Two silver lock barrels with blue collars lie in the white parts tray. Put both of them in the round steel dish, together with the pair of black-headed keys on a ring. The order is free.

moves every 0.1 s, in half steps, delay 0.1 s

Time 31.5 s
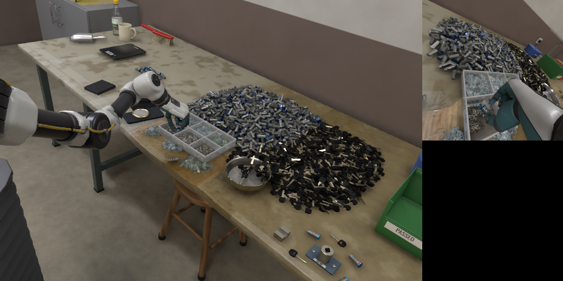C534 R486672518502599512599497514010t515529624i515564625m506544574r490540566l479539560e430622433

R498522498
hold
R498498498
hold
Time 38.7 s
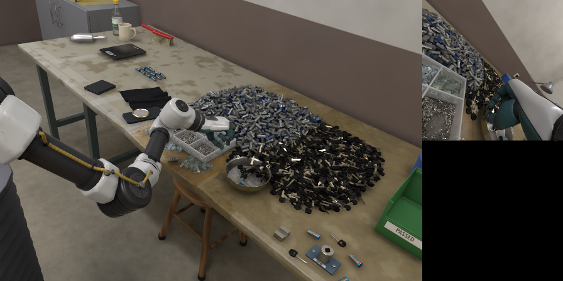C534 R523655482543590504580460545003t515533624i516559625m507544574r490540566l479540559e459634392

R415494588511478506500
R413494590511478504500m499500500r501500500
R413494590509476505500
R415494590509476507500
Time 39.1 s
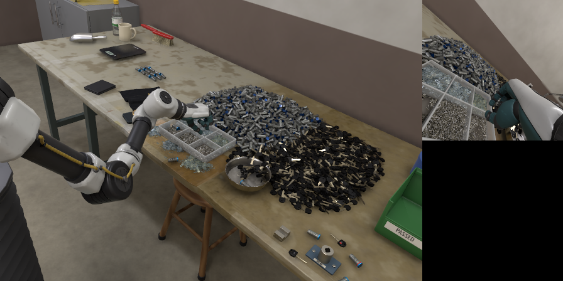C534 R504655502537591516573460555004t515533624i516560625m506544575r490540566l479539560e446638404

R416496588511478506500
R421502581509478507500
R430508572509480505500
R452516546507488503500
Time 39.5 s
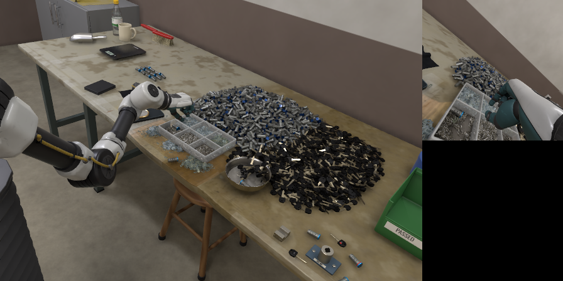C534 R488656520530591527566460564004t515533624i516560625m506544575r491540566l479539560e435637415

R475526522
R493518505502498500500
R498506498
hold
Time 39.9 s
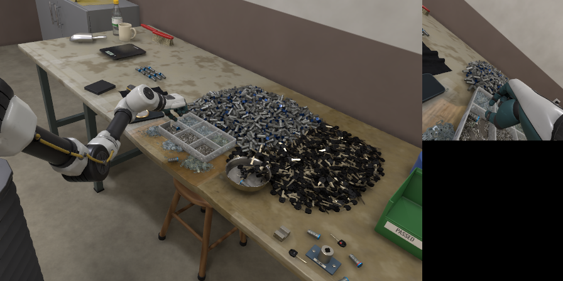C534 R485660523529591529564459565004t515533624i516560625m506544575r491540566l479539560e433637416

hold
R489512506
R482530513498500502500
R481544511
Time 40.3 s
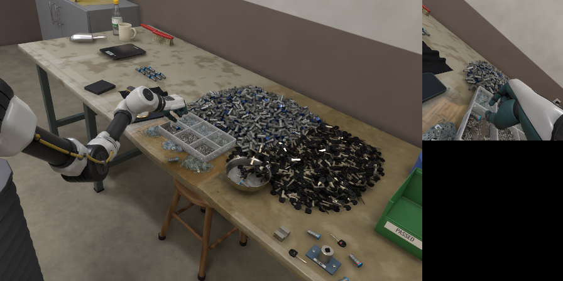C534 R483664524528591529564460565004t515533624i516560625m506544575r491540566l479539560e431636417

R492546503
R498538498
R497522496498500500500
R495506497495500505500
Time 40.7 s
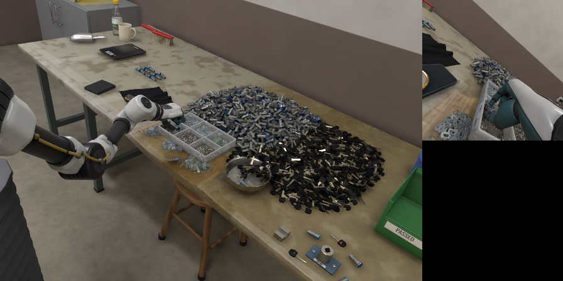C534 R482672525528592528565460565003t515534624i516560625m506544575r491540566l479539560e430636418

R495500497493500507500
R495496495491500509500
R495494495489500510500
R495494495489500510500
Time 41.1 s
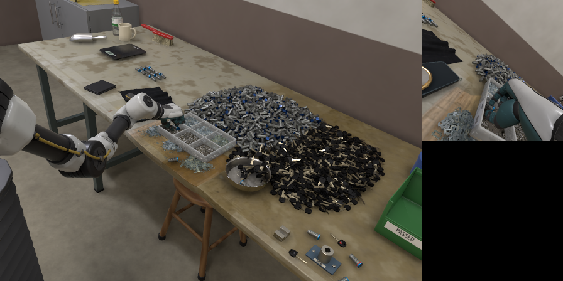C534 R481672524521595522567470568003t515534624i516561625m506544575r491540566l479539560e430635420

R495494495489500510500
R495494493489500510500
R495496493489500510500
R495496493491500509500
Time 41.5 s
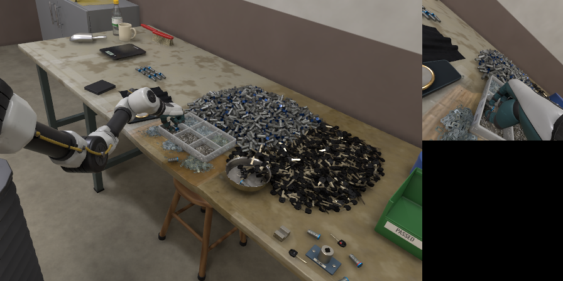C534 R481672523515598515569478569004t515534624i516562626m506544575r491540566l479539560e431633422

R493496495491500509500i500498500
R493496495489500510500
R495496493489500510500
R495498493489500510500i500497499
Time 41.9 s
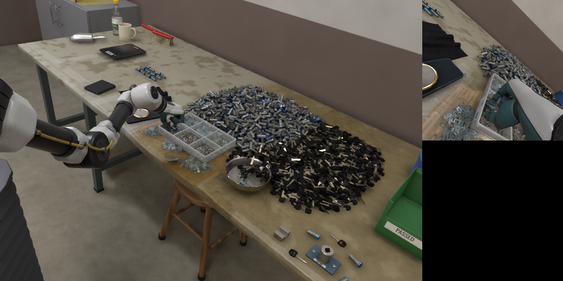C534 R479671522508599509570488571004t515533624i515562626m506544575r491540566l479539560e431631424

R495498493489500510500i500497499
R493498493489500510500i500497499
R493496493489500510500i500497499
R495486493491500509500
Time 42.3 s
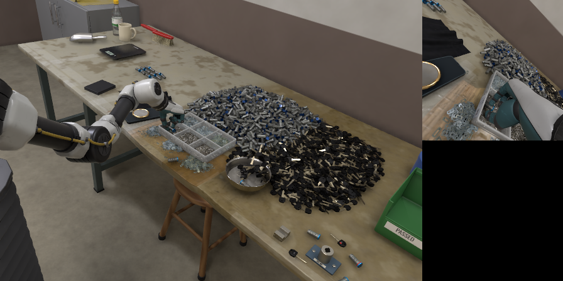C534 R478671521501600501570499571003t515533624i516560625m506544575r491540566l479539560e432628427

R497476494495502507500
R501472496503514504500
R505476493511528504500i500501500
R507484491515536504500
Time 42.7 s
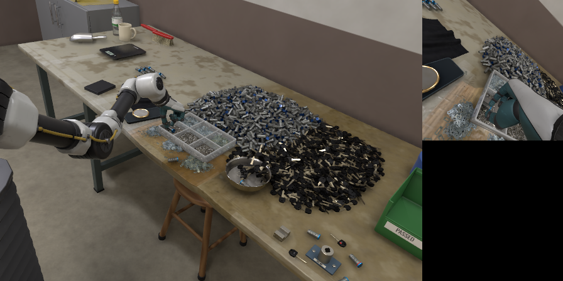C534 R478667520497600503577500564003t515533624i516558625m506544575r491540566l479539560e433627427

R509486493515536504500i500502501
R507490493515536504500
R507490491515536504500
R507490491515538504500
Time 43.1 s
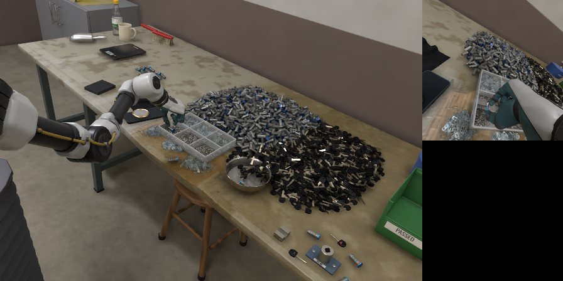C534 R481665519497599516592497538004t515533624i516560626m506544575r491540566l479539560e432629426

R507490493513536504500
R505492493511530504500
R505492495509522503500
R501494496506512501500
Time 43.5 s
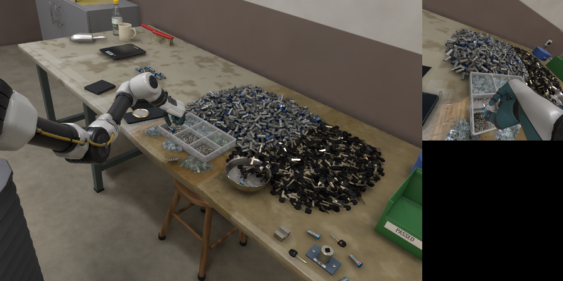C534 R482665518498597524598497520004t515533624i516560626m506544575r491540566l479539560e431629426

R500496498502504500500
R498496498
hold
hold
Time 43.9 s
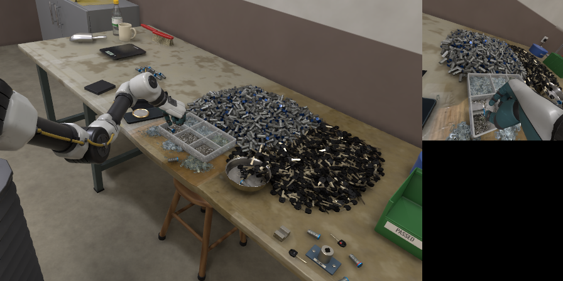C534 R482664518498597524598497518004t515533624i516560626m506544575r491540566l479539560e431629426

hold
hold
hold
hold
